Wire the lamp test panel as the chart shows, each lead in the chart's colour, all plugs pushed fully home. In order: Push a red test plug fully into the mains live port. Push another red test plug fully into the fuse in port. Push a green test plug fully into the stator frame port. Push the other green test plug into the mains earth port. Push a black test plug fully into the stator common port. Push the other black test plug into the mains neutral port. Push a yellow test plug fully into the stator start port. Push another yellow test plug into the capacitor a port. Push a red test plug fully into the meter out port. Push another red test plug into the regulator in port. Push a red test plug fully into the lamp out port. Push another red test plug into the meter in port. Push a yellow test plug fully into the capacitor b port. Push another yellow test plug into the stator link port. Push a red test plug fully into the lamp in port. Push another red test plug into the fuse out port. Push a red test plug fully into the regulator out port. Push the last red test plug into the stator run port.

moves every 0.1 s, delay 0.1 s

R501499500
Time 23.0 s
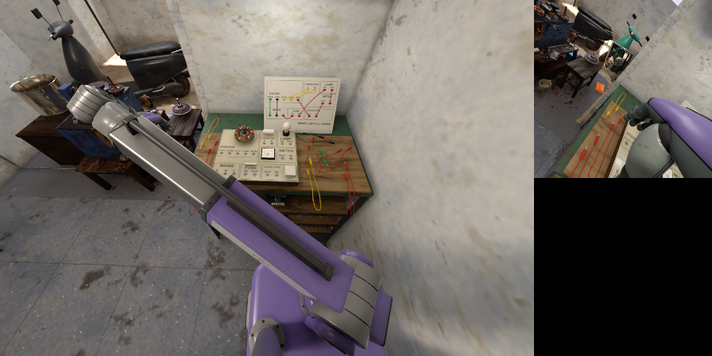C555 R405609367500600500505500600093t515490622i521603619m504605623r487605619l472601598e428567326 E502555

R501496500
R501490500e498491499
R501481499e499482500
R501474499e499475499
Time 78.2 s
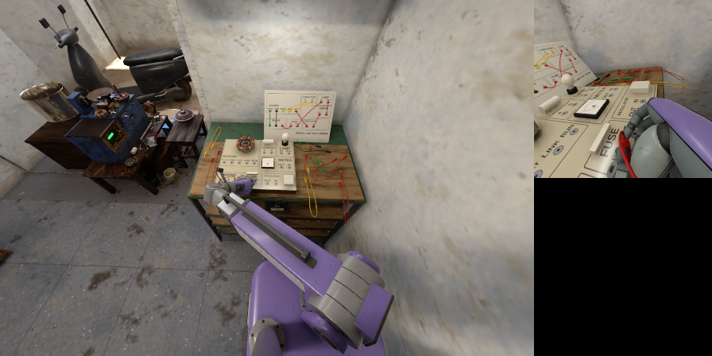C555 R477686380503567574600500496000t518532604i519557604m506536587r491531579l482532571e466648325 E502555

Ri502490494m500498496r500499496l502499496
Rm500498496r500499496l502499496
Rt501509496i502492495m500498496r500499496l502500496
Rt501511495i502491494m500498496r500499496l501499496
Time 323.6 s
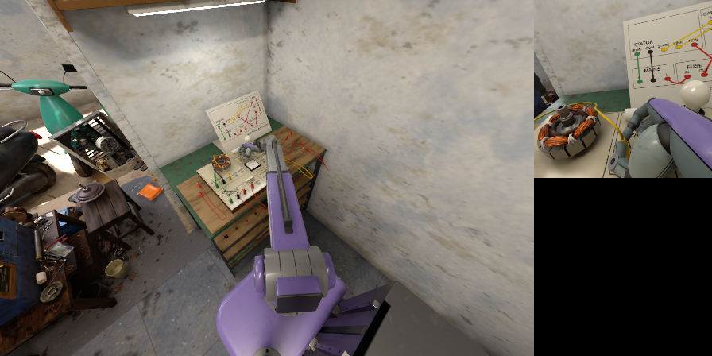C550 R455687446437567460446500584000t521537604i520555602m507532571r492528565l483531557e505651420 E458550

R500508500
R500509500
R500507499
hold
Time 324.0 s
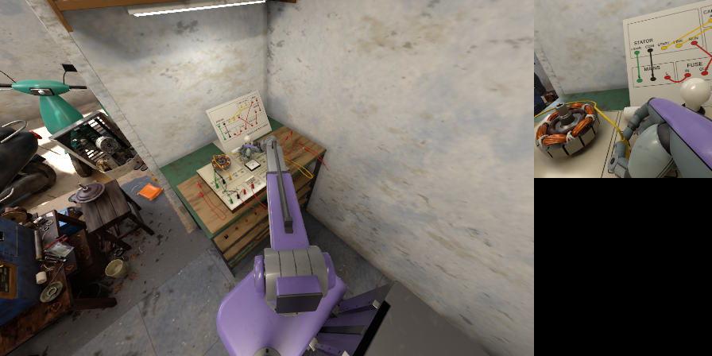C550 R455688446437567460446500584000t521537604i519555602m507532570r492529564l483531557e505652420 E458550

hold
R500503499
R500500499t498518485
R500498499
R500496499t499514489i502489494
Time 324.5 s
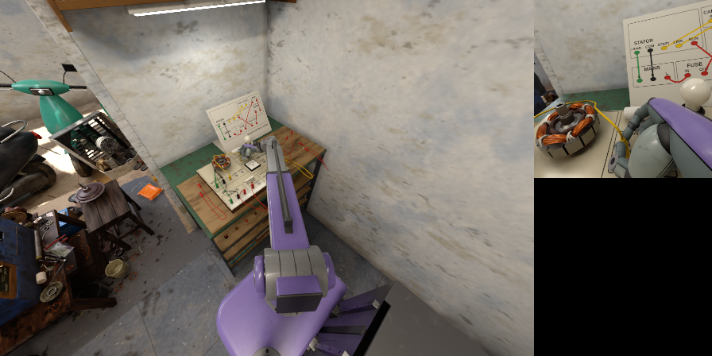C550 R455688446437567460446500584000t521537605i519556602m507532570r492529564l483531557e505652419 E458550

Rt500505497i501496498r500500499
Rt501499500i500500499r500499500
Rr499500500
Rt501499500i500501500r500501500
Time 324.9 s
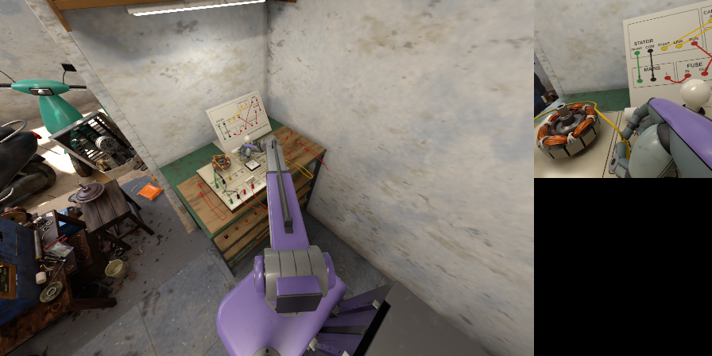C550 R456688446438567459446500584000t520537605i520556603m507532570r492529564l483531557e507652420 E458550

Rt501498500i500501500r500501500
Rt500496500i499503500
Rt499494499i498507501m500500504r500500503l500500503
Rt498496499m500500507r499501505l500500505
